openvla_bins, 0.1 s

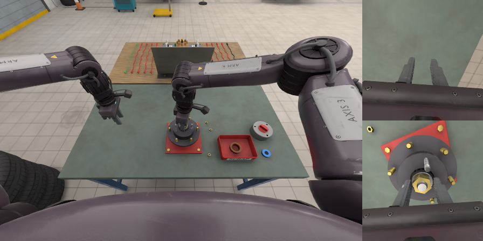R 14 18 639, 0 57 82, -25 79 -55, 42. L -287 -8 603, 0 57 82, 9 82 -57, 30. Base. Head 0 55. Camera 685, 0 -57 -82

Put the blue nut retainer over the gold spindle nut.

128 124 122 128 128 128 97 128 128 128 128 128 128 70 128 128 128 128 128
